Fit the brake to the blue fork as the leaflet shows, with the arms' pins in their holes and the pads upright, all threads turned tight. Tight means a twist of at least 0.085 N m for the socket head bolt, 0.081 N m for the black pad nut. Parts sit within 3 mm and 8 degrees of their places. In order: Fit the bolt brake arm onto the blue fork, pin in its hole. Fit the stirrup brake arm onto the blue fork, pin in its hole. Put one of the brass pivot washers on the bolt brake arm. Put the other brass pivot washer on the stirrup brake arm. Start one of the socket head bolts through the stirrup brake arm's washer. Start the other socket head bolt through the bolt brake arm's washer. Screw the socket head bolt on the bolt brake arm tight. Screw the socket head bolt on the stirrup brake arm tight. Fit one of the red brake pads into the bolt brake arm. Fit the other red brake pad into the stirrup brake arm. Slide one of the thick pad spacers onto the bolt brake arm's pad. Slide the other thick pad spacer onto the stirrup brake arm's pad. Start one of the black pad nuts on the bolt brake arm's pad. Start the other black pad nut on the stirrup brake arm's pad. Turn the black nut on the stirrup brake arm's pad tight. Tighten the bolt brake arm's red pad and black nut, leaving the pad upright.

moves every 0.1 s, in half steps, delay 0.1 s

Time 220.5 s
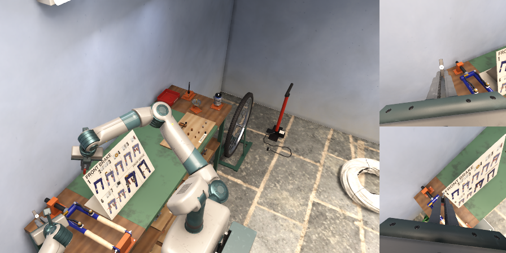C541 R393801509477594525597520514011e478742543 L359814447440556557569500572011e395773324

R476556426456572478500
R478574435462564482500
R484592456472546488500
R492600472483528493500
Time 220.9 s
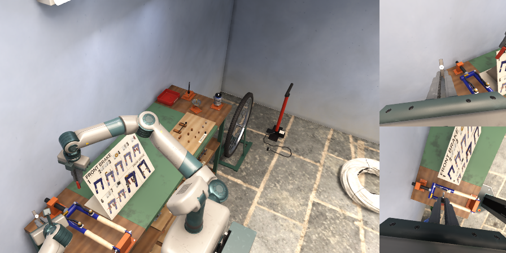C541 R388809496497600505595504468011e465749534 L359814447440556557569500572011e395773324

R499604489
R503606497
R504608499
R504608499
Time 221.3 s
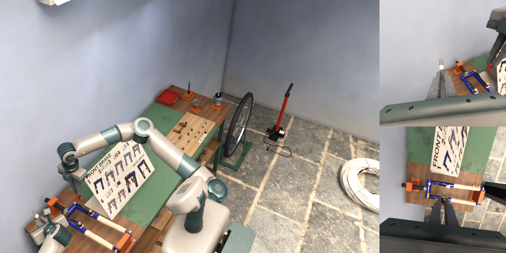C541 R387827493501600498590498456011e461759536 L360814447440556558569500572011e395773324

R502606501
R502602501
R504586501
R504566501
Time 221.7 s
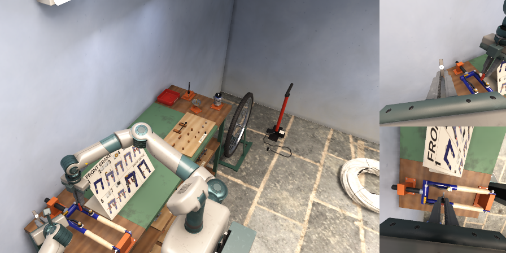C541 R387846492501600498590498457011e459769538 L359814447440556558569500572011e395773324

R504536501
R504516501
hold
hold
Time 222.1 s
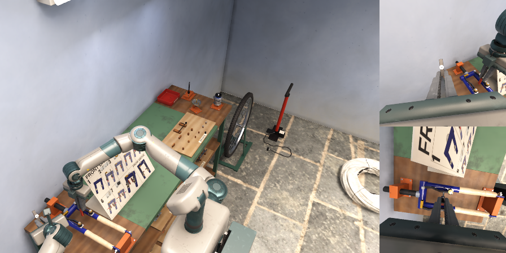C541 R387855493501600498590499457011e458774539 L359814447440556557569500572011e395773324

hold
hold
R502498501498500499500
R504498501
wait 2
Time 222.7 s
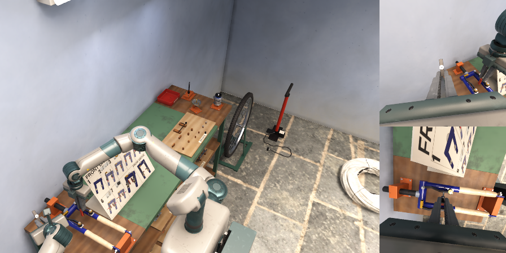C541 R387855493501600497590498457011e458774539 L359814447440556557569500572011e395773324

R498500493501500496500
R493504488502500494500
R494512486502500494500
R498516491
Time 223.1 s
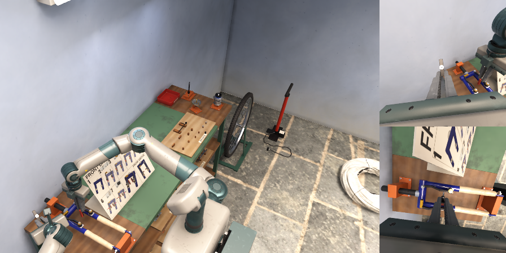C541 R386856491503600498590496457011e457775537 L360814447440556557569500572011e395773324

R503518497
R504518501
R503514503
R504510501
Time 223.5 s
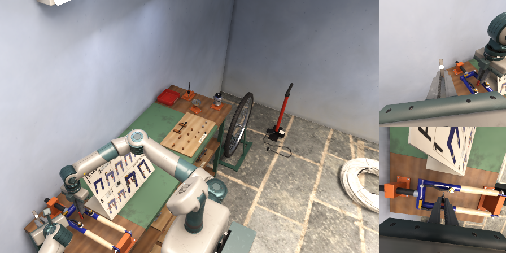C541 R386859490504600498590495457011e455777535 L360814447440556557569500572011e395773324

R502504501
hold
hold
hold
R504498501500500506500
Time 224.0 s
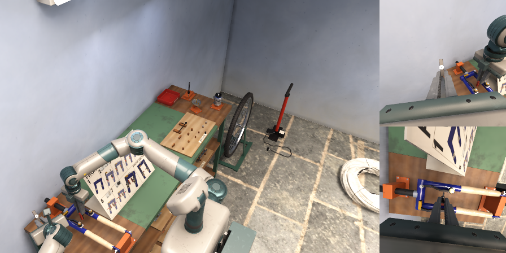C541 R386860490504600498590495457011e455778535 L359814447440556558569500572011e395773324

R506498502501500511500
hold
hold
hold
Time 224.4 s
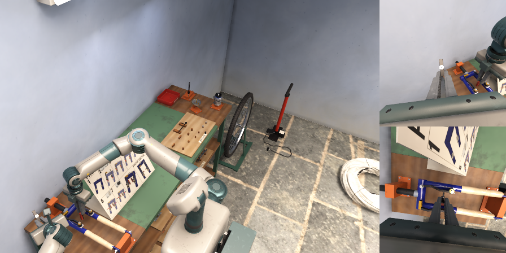C541 R386860491499600499590500457011e457777537 L360814447440556558570500572011e395773324

hold
hold
hold
R504498501499498502500
R505498504
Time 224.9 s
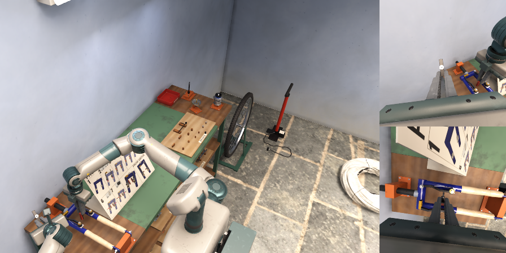C541 R386860491500600498590500457011e457777537 L359814447440556557569500572011e395773324

R507498506
R508498509
R509498511
R510498516
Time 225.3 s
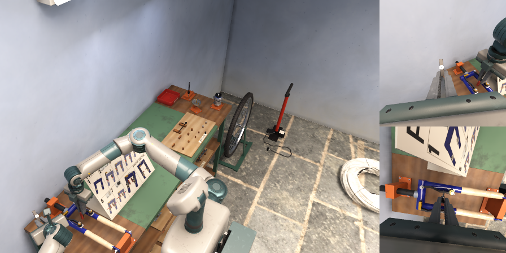C541 R387860492499600498590500457011e458777539 L360814447440556558569500572011e395773324

R511498518
R511498518
R509498513
hold
